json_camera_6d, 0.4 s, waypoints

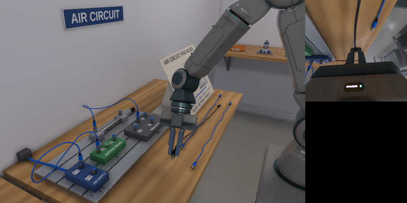R 66 155 732, -17 98 -7, 95 14 -28, 11. Base. Camera 516, 0 -91 -41
{"arm": {"position": [0.066, 0.155, 0.732], "rotation": [0.263, 0.114, 0.958, 0.951, 0.140, -0.277], "gripper": 0.011}, "base": [0.000, 0.000, 0.000]}

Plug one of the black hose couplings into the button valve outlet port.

{"arm": {"position": [0.031, 0.119, 0.713], "rotation": [0.081, -0.193, 0.978, 0.996, 0.050, -0.072], "gripper": 0.000}, "base": [0.000, 0.000, 0.000]}
